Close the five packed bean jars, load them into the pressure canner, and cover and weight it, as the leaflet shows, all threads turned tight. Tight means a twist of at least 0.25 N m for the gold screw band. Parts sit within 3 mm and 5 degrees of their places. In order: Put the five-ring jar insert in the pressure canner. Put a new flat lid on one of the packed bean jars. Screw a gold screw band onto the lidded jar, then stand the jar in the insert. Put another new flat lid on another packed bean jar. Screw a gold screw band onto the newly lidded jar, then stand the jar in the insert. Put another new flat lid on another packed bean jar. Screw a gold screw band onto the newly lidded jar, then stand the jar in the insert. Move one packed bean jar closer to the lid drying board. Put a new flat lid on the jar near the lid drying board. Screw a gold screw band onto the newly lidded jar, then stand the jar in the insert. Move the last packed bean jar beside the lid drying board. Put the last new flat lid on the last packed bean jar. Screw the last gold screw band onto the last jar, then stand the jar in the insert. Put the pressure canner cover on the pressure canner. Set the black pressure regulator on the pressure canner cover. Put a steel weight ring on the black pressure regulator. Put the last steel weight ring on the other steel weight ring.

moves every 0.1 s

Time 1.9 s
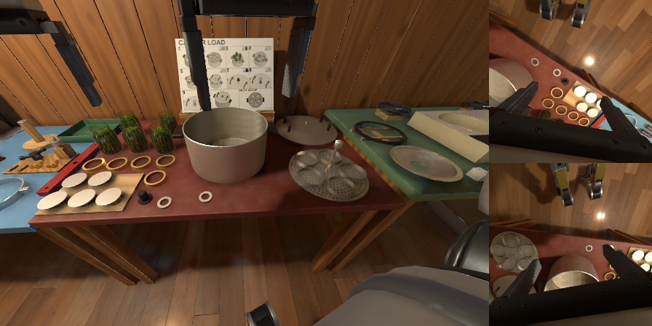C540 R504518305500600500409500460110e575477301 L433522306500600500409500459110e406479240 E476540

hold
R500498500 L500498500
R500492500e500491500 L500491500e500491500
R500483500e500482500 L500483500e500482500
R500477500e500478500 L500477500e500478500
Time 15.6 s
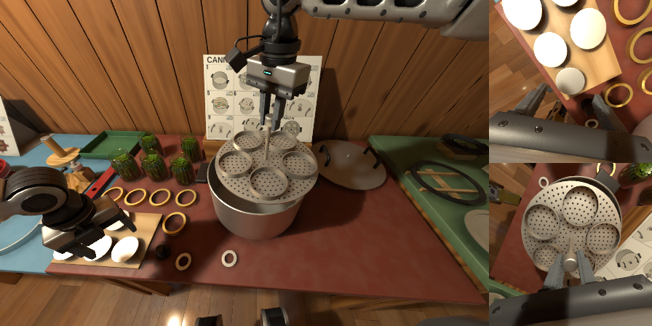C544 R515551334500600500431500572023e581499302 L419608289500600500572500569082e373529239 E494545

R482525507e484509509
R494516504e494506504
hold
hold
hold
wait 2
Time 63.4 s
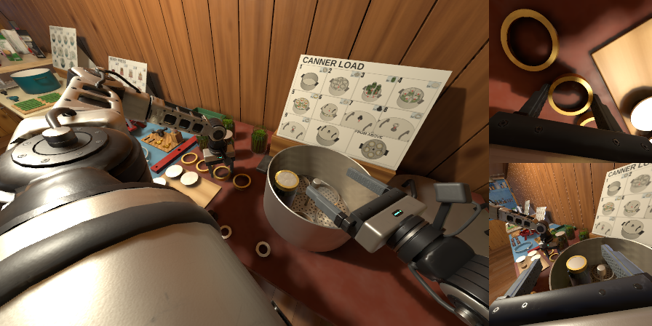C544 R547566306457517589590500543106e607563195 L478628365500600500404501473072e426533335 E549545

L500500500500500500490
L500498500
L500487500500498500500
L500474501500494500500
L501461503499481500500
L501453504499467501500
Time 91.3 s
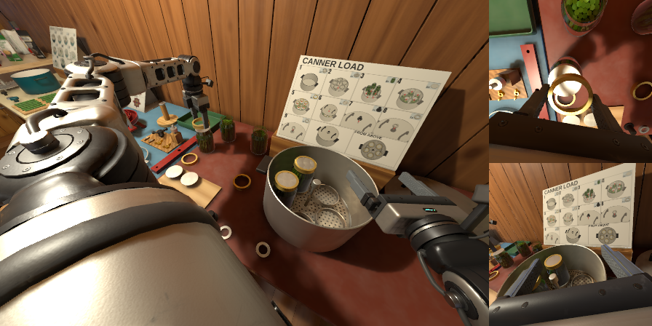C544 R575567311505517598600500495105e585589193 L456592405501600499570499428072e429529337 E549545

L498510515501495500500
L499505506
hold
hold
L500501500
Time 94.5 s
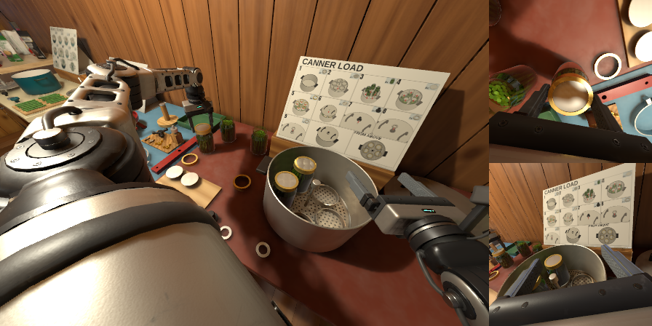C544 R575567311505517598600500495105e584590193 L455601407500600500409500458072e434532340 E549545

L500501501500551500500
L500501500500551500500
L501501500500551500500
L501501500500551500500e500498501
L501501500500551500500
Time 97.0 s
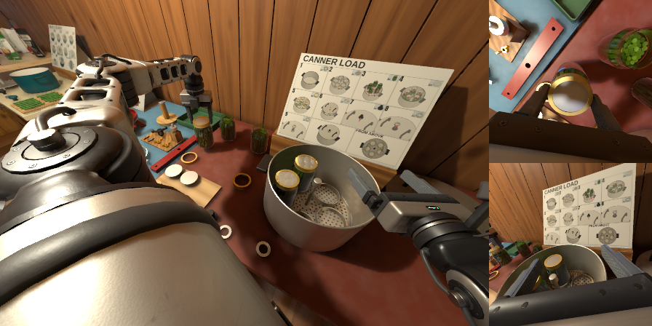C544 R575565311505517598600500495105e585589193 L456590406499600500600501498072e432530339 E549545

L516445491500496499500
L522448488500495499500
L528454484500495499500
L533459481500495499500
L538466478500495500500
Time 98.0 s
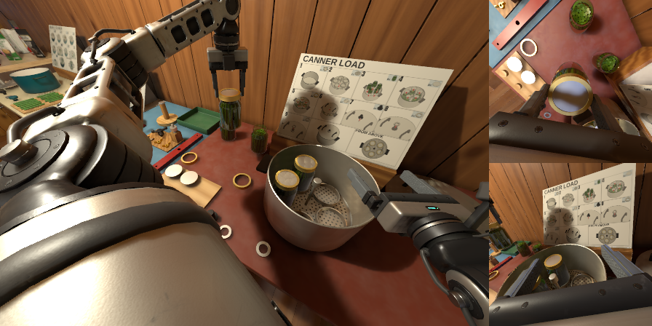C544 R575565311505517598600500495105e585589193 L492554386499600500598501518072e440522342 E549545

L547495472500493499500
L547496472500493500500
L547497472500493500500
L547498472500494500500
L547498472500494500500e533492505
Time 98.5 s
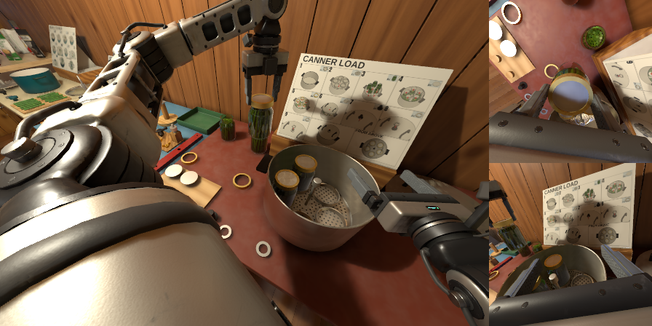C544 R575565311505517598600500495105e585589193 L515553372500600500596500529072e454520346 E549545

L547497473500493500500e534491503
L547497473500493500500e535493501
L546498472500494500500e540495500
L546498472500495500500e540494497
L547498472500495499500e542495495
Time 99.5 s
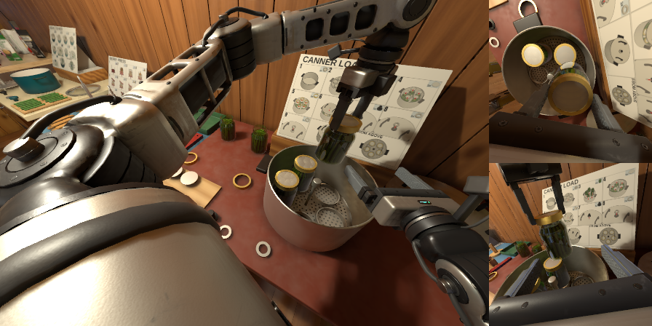C544 R576566315505517598600500495105e584589198 L569555341499600500587501549072e498514340 E549545

R502507541 L529502482e526501486
R501508544 L515501490500499500500e515500491
R501507543 Le504500497
R501506536
R501504527500501499500
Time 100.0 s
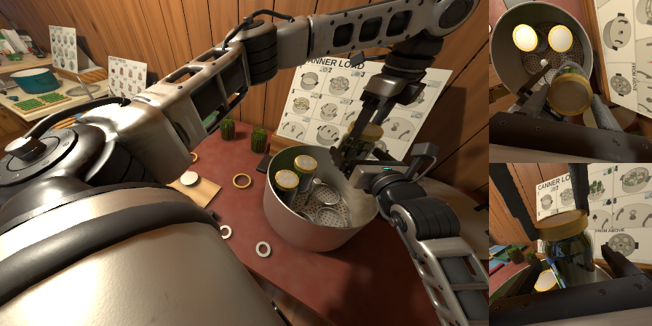C544 R576571337504517598600500495105e581586216 L577556336500600500586500551072e506515335 E549545

R501502514
R500501504
R500500500
hold
R500500499500500500464
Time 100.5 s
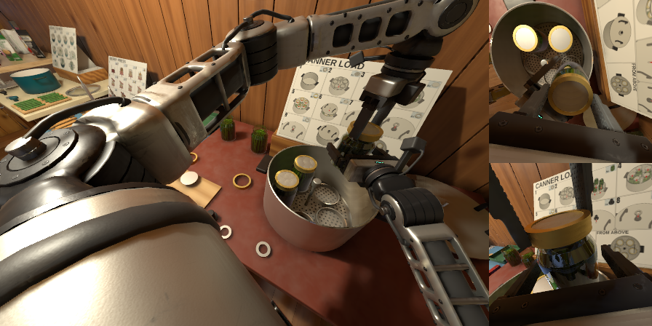C544 R577571341505517598600500495100e580585219 L576556336500600500586500551072e506515336 E549545

hold
hold
hold
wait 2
L500498500500503500500
L500498500500517500500
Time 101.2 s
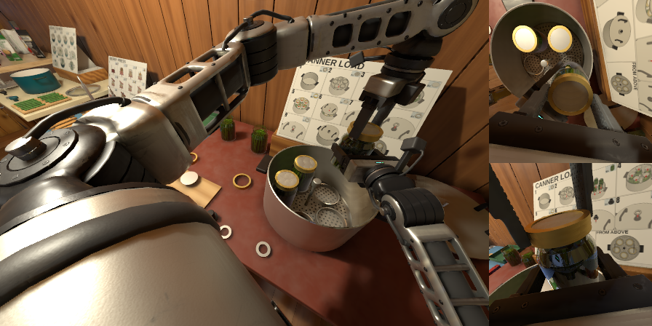C544 R577571341505517598600500495079e580585219 L576556336500600500587500550072e506515336 E549545

L500498500500532500500
L499497500501538500500e498499500
R499499500 L499497500501537500500
L499497500500534500500
L500498500500531500500
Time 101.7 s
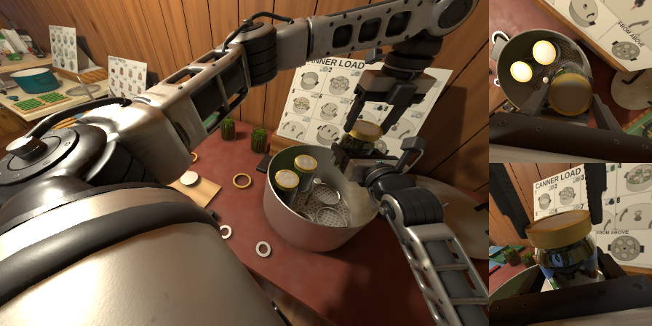C544 R577571341505517598600500495079e580585219 L576556337499600500599500483072e506516336 E549545

L500498500500527500500e498499500
L500498499500522500500
L500497499501513500500
hold
L500497500500501499500
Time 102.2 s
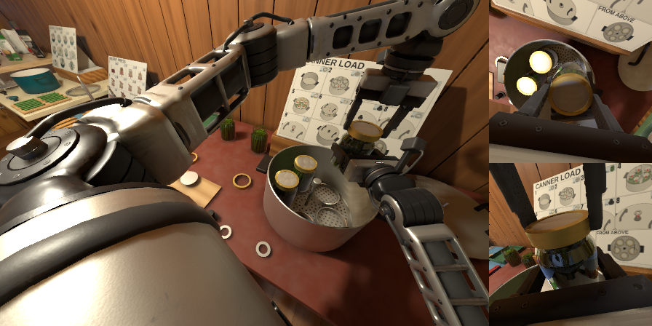C544 R577571341505517598600500494079e580586219 L576556336499600500591501458072e506516336 E549545

hold
hold
L500498500500509500500
L500498499500516500500
L500498500501512499500
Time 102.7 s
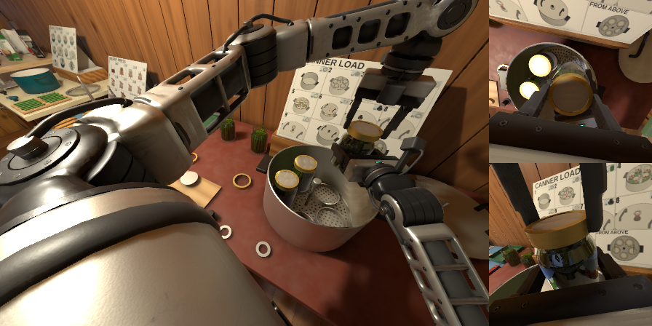C544 R577571341506517598600499494079e580586219 L577557337500600500584500446072e506517336 E549545

hold
L499497500500502500500
hold
L500497499500502500500
hold
L499498499500503500500
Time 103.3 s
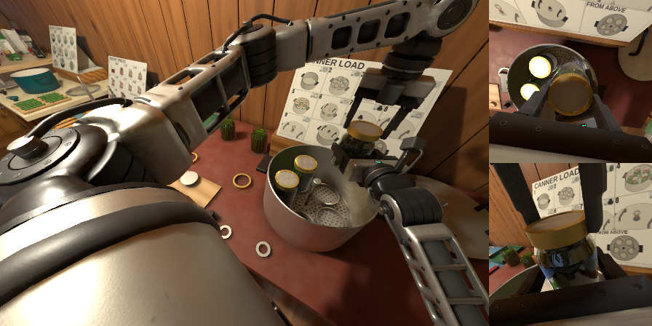C544 R577571341507517598600500493079e579586219 L577556337500600501583500444072e506517336 E549545

L499498499500506500500
L499498500500508500500
L500498500500507500500
hold
L500498499
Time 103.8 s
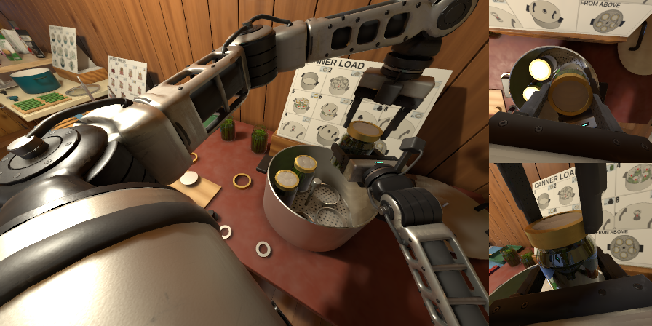C544 R577572341506517598600500494079e579586219 L577557337500600501578500438072e506517336 E549545

hold
R499499499500499500527
hold
hold
R500500500
R500499497 L499497500500499500500
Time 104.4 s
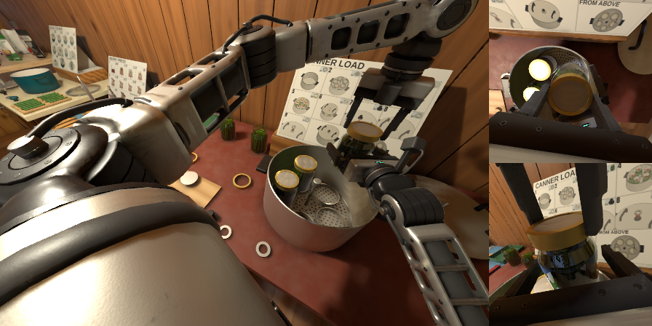C544 R577571341505517598600500495106e580585219 L577557337500600500578500437072e506517336 E549545

R499497484
R498495469 L500500499
R496493458500498500500 L500515499e499505502
R494492454500495500500 L500532499e497513504
R490494453500488500500 L500545500e498520504
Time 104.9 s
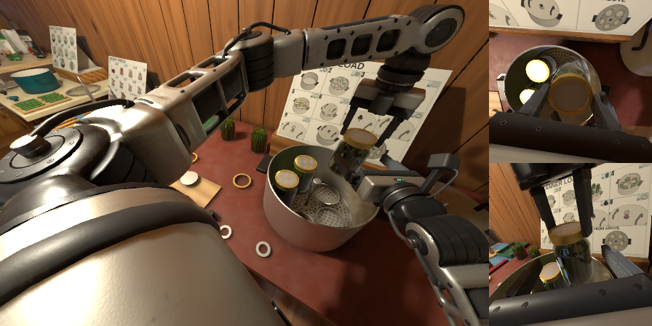C544 R575568325502517598600500498106e584588205 L576564337500600501578500438072e505520337 E549545

R485495453500482500500 L500550500e497524504
R481496453500478500500 L500549500e500523502
R478496454500476500500 L499545499
R482498462500480501500e536447466 L499533499
R488497470500486501500e526447476 L500516500
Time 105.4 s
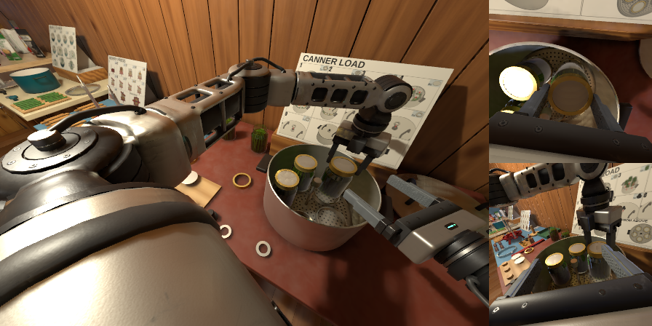C544 R566566302469518594595499531106e604567181 L576588336500600500578500438072e504531338 E549545

R489498474500488500500e517459482 L500509500
R491499475500489500500e507478483 L500509499
R490498475500490500500e497497481 L500512500
R489498476500492500500 L500513500
R492499484500495500500 L499508500
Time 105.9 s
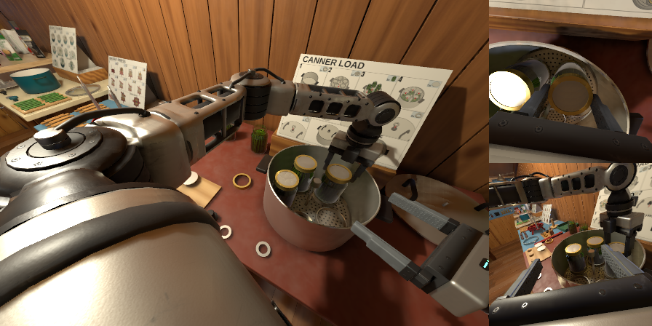C544 R560566287450518585586500551106e607558171 L577597337500600500578500438072e505535338 E549545

hold
hold
hold
L499498499
hold
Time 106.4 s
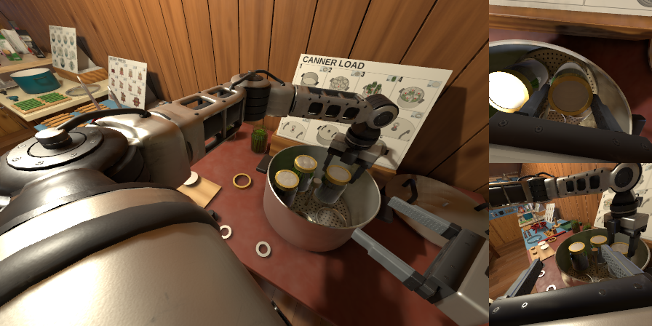C544 R560566286449518584585500552106e606558170 L576598336501600501578500438072e504535338 E549545

hold
L500498499
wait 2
L500501499499500500510
hold
L499500500
L499500500500500501500
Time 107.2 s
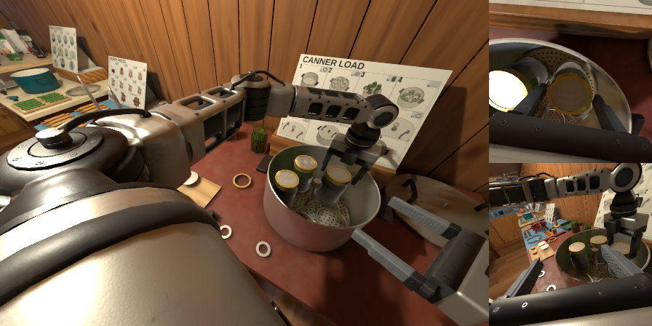C544 R560566286449518584585500552106e606558170 L577598336501600500578499438082e504536338 E549545

L499498500
L499487501500499500500
L498473503500497500500
L493458508499489501500
L487450514498479501500
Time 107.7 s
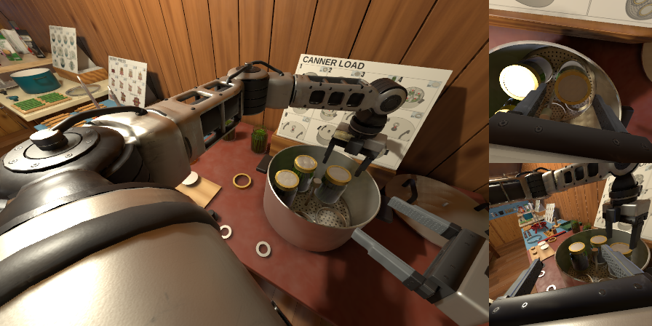C544 R560566286449518584585500552106e606558170 L575587338500600499583500444082e503531339 E549545

L478453523498472501500
L471463531497467502500e476481510
L467475535496465501500e471486511
L467486536496465500500
L467494536496465500500
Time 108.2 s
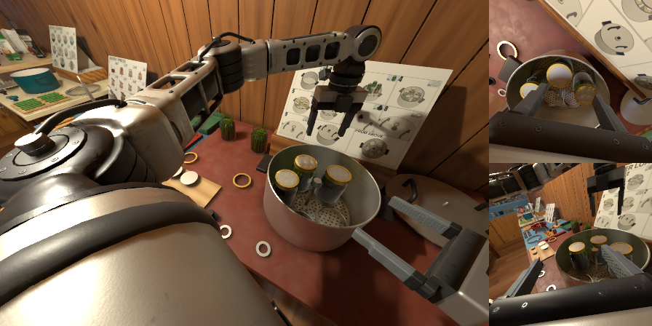C544 R560565286449518584585500552106e606558170 L560569354501600493600499501082e489523344 E549545

L469498535496465500500
L470500534497465500500
L470500533497465499500
L471500534497465498500
L471500534497466498500e475499502
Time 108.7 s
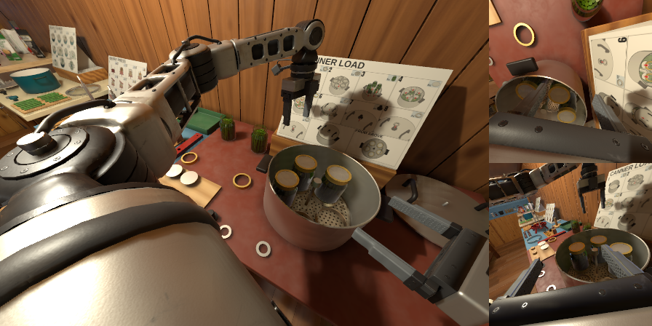C544 R560565286449518584585500552106e606558170 L545568371508599489582500557082e474525348 E549545

L471501534498466498500
L471501535498465497500
L470506536498465497500
L470512536499465497500
L471522535500465497500
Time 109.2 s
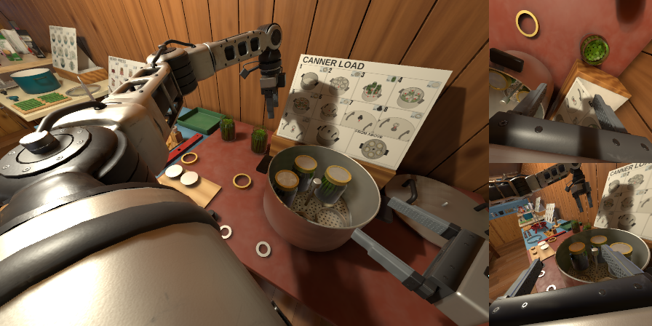C544 R560566286449518584585500552106e606559170 L527571392519598495523501597082e462527348 E549545

L473532533500465497500
L478544527501467497500e483512498
L485550519501471497500
L492545511501478497500
L496535505501486498500
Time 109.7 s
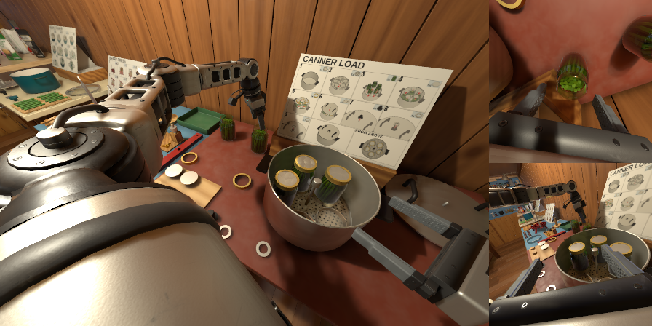C544 R560565286449518584585500552106e606558170 L517593404524597508467500594082e455534347 E549545

L499519501501493499500
L500506500500498500500
hold
hold
hold
hold
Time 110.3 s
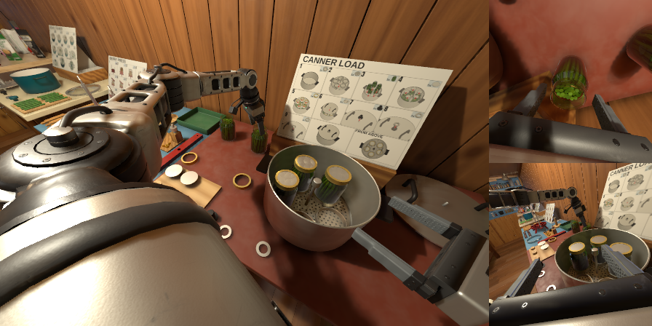C544 R560566286449518584585500552106e606558170 L517598405524597510461500592082e455535347 E549545

L503511500500500500514
L505523500
L507531501
L507531503
L506526502
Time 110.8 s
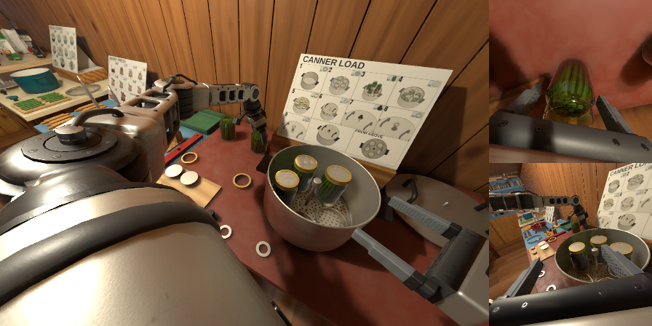C544 R560566286449518584585500552106e606558170 L520611405524597510461500592096e460540347 E549545

L504518502
L502509501
hold
L500500500
hold
L500500500500500500460
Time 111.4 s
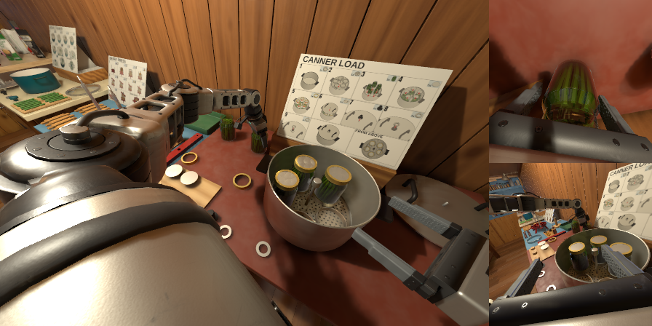C544 R560566286449518584585500552106e606558170 L521615406524596510461500592096e463543347 E549545

L500500500500500500460
L500500500500500500460
L500500500500500500490
L500500500500500500490
L500500500500500500490
L499498499
L495489497
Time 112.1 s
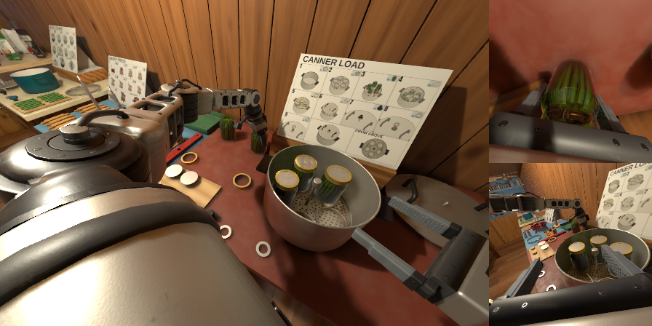C544 R560566286449518584585500552106e606558170 L520615405524597510462500592079e463543346 E549545

L489479493
L477475486e462482497
L464478477
L456488472500500500500
L455496472
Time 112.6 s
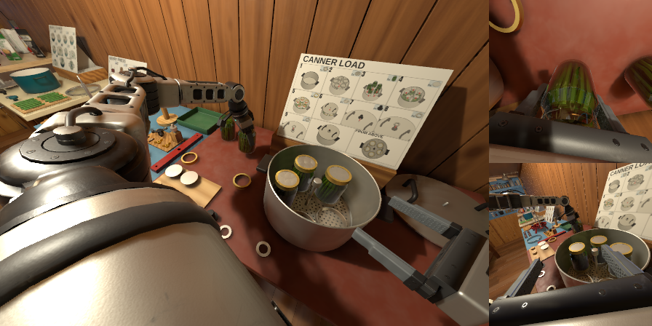C544 R560565286449518584585500552106e607558170 L503606395524597510461500592079e442536343 E549545

L455502472
L456503472
L456506472
L458508473
L465509478
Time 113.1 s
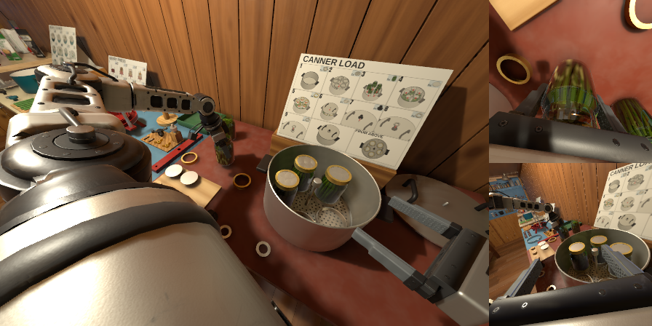C544 R560565286449518584585500552106e607558170 L480611380524596510461500592079e420530330 E549545

L475508483
L484508489
L491507494
L496504498
hold
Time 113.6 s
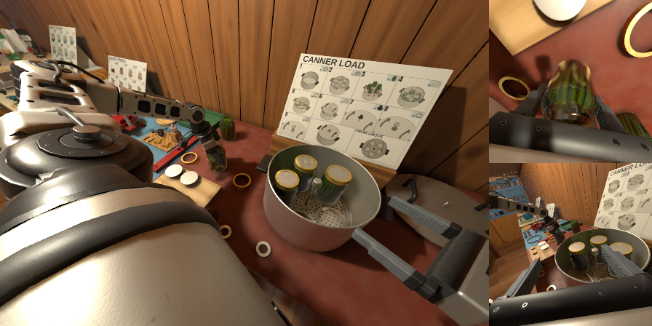C544 R560565286449518584585500552106e606558170 L474615376524597510461500592079e415528326 E549545

hold
L500501500500500500510
hold
L499501500500500501500
hold
L500498499
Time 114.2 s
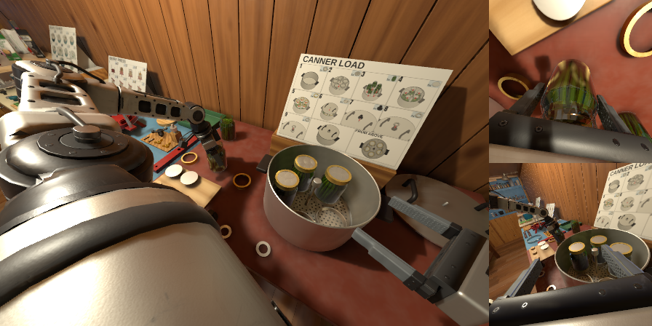C544 R560566286449518584585500552106e606558170 L474615377524597510461500592089e415528327 E549545

L498488498
L493477497500499500500
L486472490500494501500e483492481
L479473483499486502500e480490475
L474483480497473504500e483490477
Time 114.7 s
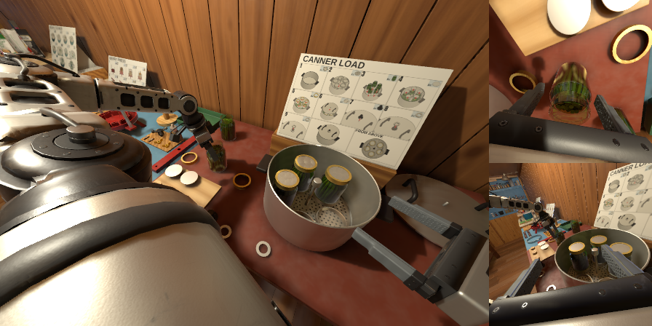C544 R560565286449518584585500552106e606558170 L468604372521597512452500588089e409524319 E549545

L472495479494462506500e488493482
L474502479493458506500
L475503479492457505500
R500499500 L476503479492456504500
L476506478492457503500
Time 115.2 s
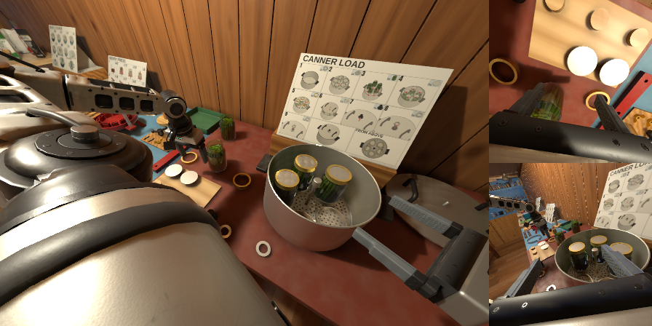C544 R560565286449518584585500552106e607558170 L454603361503600509405500530089e404520311 E549545

L479510480492464502500e495497492
L483512484494472500500e496500493
L490509491497484500500
hold
hold
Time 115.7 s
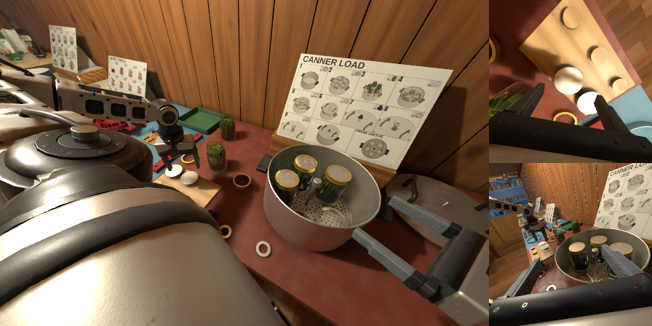C544 R560565286449518584585500552106e606558170 L447608354500600500401500488089e402519308 E549545

hold
L502512500499500500493
L504524499
L503526499500500499500
L501522500
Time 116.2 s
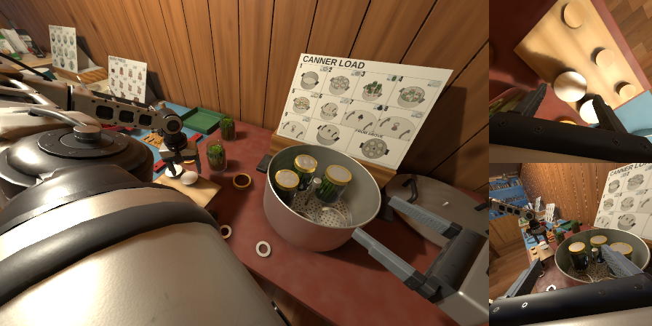C544 R560565286449518584585500552106e606558170 L448615354500600499401500488082e404520312 E549545

L500517500
L500513500
L500507500
hold
L500500500
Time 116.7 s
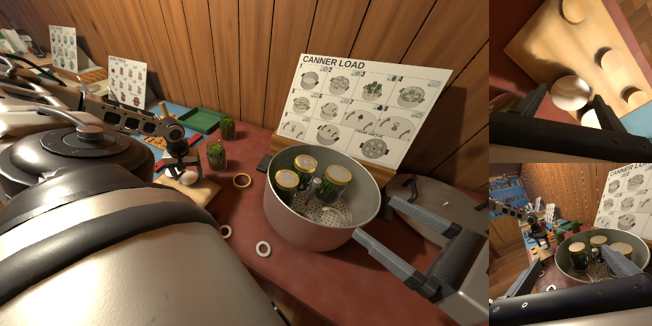C544 R560565286449518584585500552106e607558170 L448621354500600500401500488082e406522315 E549545

hold
L500500500500500500479
hold
hold
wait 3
L501497500
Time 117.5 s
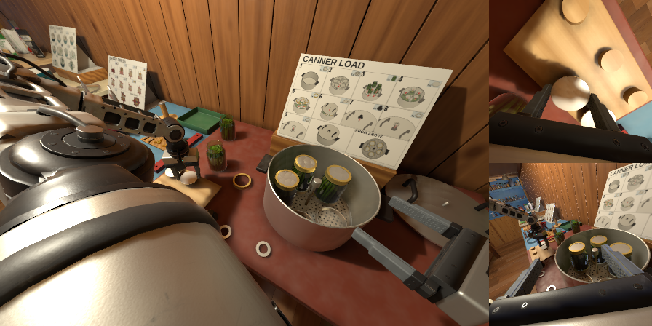C544 R560565286449518584585500552106e606558170 L448621354500600500401500488066e406522315 E549545

L501486501500499500500
L502471503500497500500
L507456507500488500500e493497488
L512446513500479500500e496501493
L519446521500472500500e503504505
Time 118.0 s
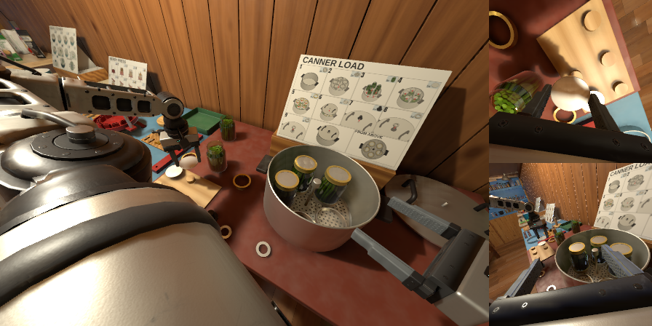C544 R560566286449518584585500552106e606559170 L451604357500600500404500471066e403521311 E549545

L526452529499468500500e512508520
L532460536499468500500e522512533
L535468539500471500500e528515538
L531479534500478501500
L525487527501486500500
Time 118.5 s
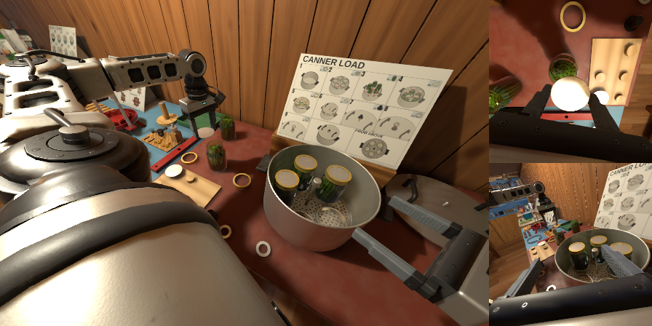C544 R560565286449518584585500552106e606558170 L468583376500600499434499425066e414526326 E549545

L514495515501493500500
hold
hold
hold
L504511497
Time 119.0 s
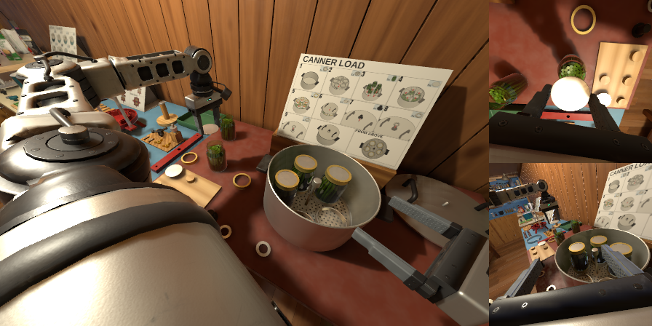C544 R560565286449518584585500552106e607558170 L470582378500600500437500423066e418527329 E549545

L508523494
L508529494
L505528496
L502521498
L501513499
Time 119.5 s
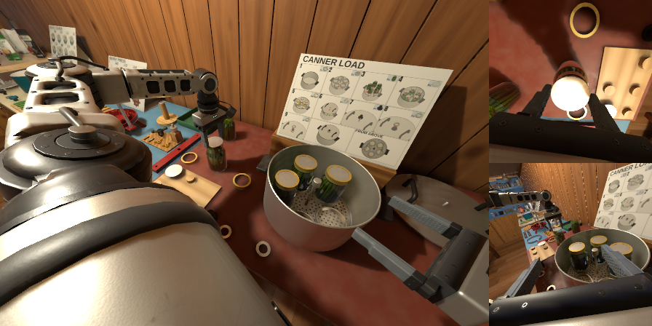C544 R560565286449518584585500552106e607558170 L473595376500600500437500423066e419528330 E549545

L500509499
L500507500
hold
hold
hold
L500500500500500500521
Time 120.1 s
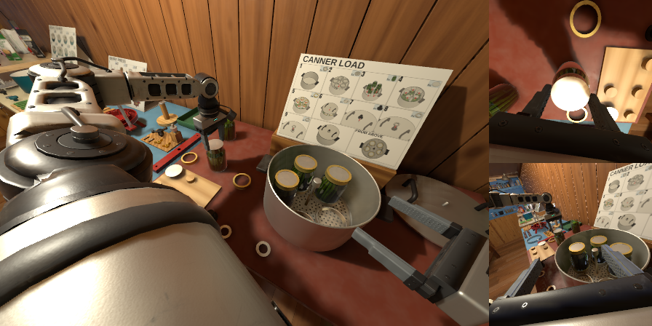C544 R560565286449518584585500552106e606558170 L473598376500600500437500423066e419529330 E549545

hold
hold
hold
L498494500
L495484501
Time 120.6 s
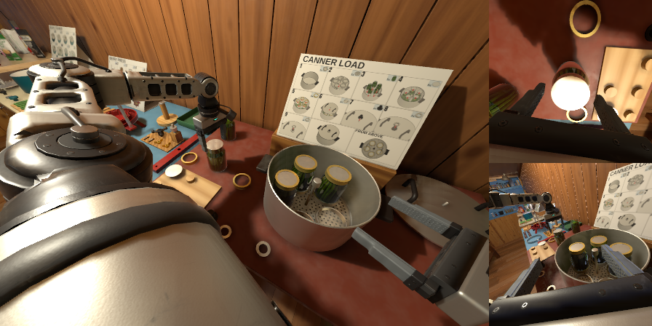C544 R560565286449518584585500552106e606558170 L473597376500600500437500423087e419529330 E549545

L485478505500497500500
L470477510500490500500
L456484514500482500500
L450494516500476500500
L452509515500473500500
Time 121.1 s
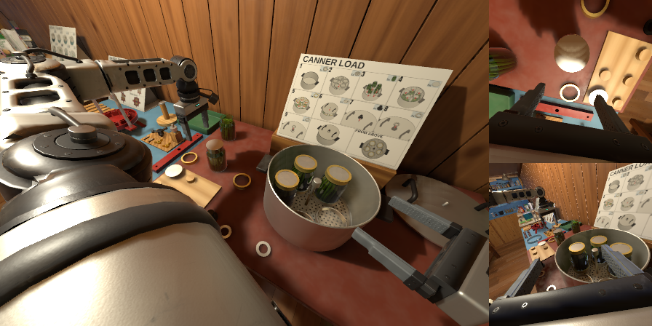C544 R560565286449518584585500552106e607558170 L456588382500600500457500410087e413525324 E549545

L458526513500471500500
L467539510500472500500
L479546507500475500500
L489544504500480500500
L495535501500487500500
